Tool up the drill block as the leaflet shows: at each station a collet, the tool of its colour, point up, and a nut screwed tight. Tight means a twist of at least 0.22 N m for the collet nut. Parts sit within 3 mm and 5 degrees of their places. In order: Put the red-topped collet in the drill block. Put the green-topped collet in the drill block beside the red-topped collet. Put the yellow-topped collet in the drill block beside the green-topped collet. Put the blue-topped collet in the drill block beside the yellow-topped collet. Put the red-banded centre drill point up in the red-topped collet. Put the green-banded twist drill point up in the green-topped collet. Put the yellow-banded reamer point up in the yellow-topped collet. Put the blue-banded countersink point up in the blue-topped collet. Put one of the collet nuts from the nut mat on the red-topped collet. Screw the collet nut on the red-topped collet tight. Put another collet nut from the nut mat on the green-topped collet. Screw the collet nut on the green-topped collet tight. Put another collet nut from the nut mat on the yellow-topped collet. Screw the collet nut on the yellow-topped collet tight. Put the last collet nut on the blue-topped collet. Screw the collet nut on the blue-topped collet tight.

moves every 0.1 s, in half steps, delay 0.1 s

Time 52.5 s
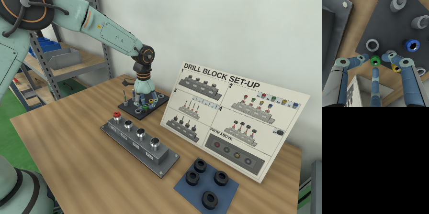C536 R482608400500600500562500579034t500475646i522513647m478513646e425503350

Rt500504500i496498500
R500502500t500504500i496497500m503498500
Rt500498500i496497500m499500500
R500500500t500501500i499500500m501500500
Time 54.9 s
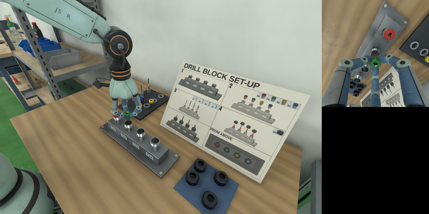C536 R470587359500600500561500579020t500481646i516509646m485508645e401483325

R500500500
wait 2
R500504498
R500510498
R500518498
R500522500
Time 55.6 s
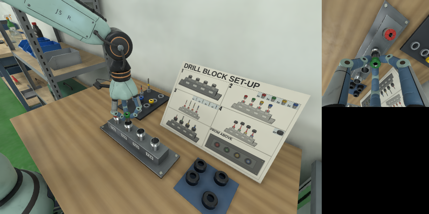C536 R470589359500600500561500579020t500481646i516509646m485508645e402484326

R500522500
R500520500
R500516500i486493493
R500512500
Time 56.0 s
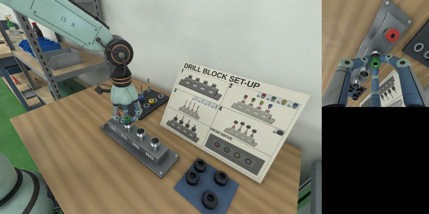C536 R470593359500600500561500579020t500481646i516509646m485508645e404484327

R500506500
R500504500t500509496i489494495m511494495
Rt500503499i496498499m504498499
R500502500t500499500i501500500m499500500
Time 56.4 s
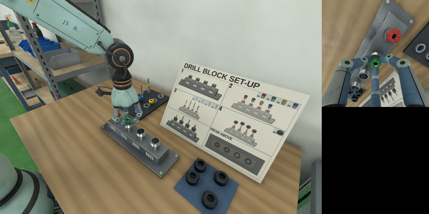C536 R470595359500600500561500579020t500482646i517510646m485509646e405485327

Rt500497500i503501500m497501500
Rt500495499i504502499m496502499
Rt500494500i505503500m494503500
Ri503502500
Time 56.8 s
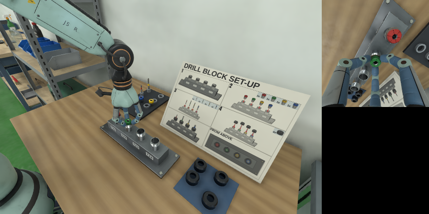C536 R470595359500600500561500579028t500477646i520511646m482510646e405485327

R500498500t500498501m497502501
R500486500
R502472504
R507464520
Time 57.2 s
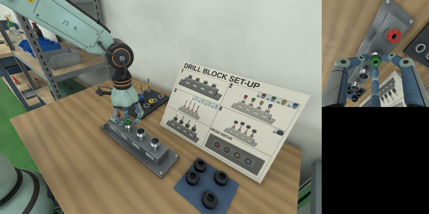C536 R470593359500600500561500579035t500474647i522513646m478513646e403484327

R514466539
R521482563
R529498585
R533510594
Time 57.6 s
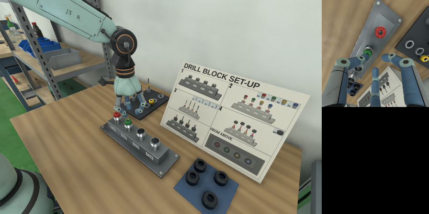C536 R473587369500600499562500579035t500474647i522513646m478513647e408487331

R535516598
R535518596
R535518596
R533518598
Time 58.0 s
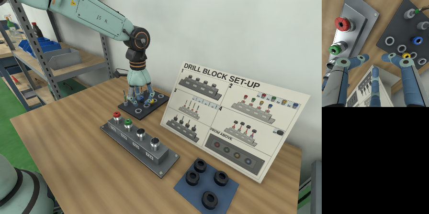C536 R481590390500600499562501579035t500474647i522513646m478513647e419496343

R533518596
R531524586
R524530569
R514536543
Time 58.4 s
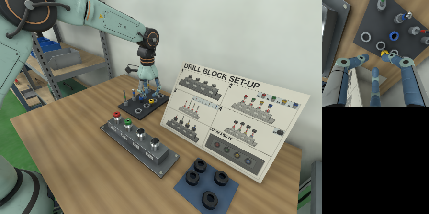C536 R487595410500600499562501579035t500474647i522513646m478513647e427508355

R507534520
R502524506
R500512500
R500504500
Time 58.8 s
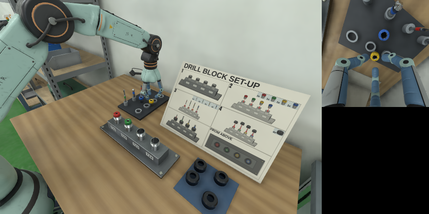C536 R489601414500600500562500579035t500474647i522513646m478513647e429511357

hold
hold
hold
R502506498
R502514496
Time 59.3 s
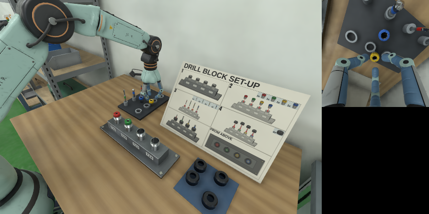C536 R489602414500600500562500579035t500474647i522513646m478513647e429512357

R500522496
R500526498
R500524500
R500518500t500505500i496498501m504498500
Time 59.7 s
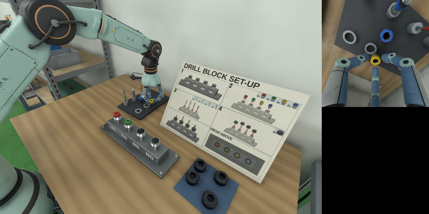C536 R489607414500600500562500579035t500474647i522513646m478513647e430513358

R500512500i492496501
R500506500t500506500i496498500m504498500
Rt500506500i495497500m504497500
Ri499499499m504497500
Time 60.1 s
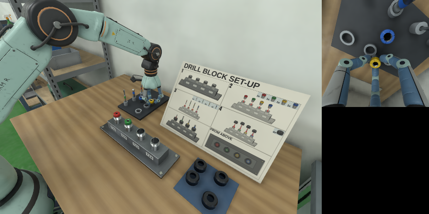C536 R489608414500600500562500579024t500480647i518510647m482510647e430513358

Rt500503498i493496497m504498498
Rt500506496i489494494m507496495
R500498500m507496496
R500484498t500507497i489493495m508496496
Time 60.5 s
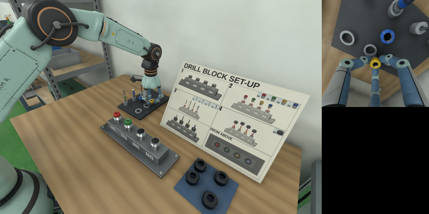C536 R489608414500600500562500579021t500481646i516510646m484509645e430513358

R499470490t500508497i489493495m509496496
R496462464
R495460436t500508496i488492494m510495495
R493462414t500509495i486491492m512494494
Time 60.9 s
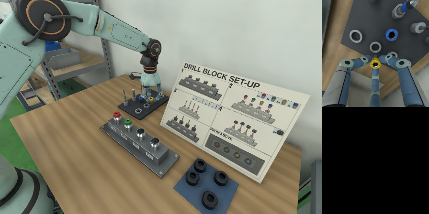C536 R488601406500600500562500579020t500482646i516509646m484509645e427507353

R491464402t500511495i485490491m513493493
R490466394i484490491m514493493
R490466392
R490468394t500511495
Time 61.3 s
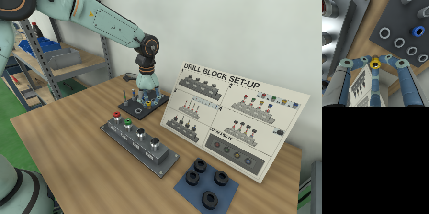C536 R486594384501600501561499579020t500482646i515509646m484509645e420495340

R490468396
R492466396
R492466394
R491470404
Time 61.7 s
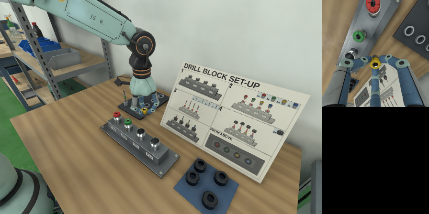C536 R484587361500600501561499579020t500482646i515509646m485509645e412488329

R492478420
R497496446
R498512470
R499514488
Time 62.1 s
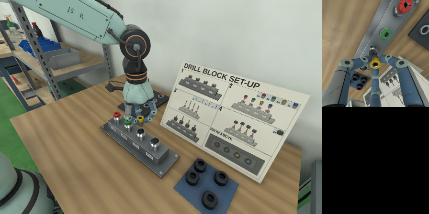C536 R483586349500600500562500579020t500482646i515509646m485509645e408485325

R500508496
R500504500
hold
hold
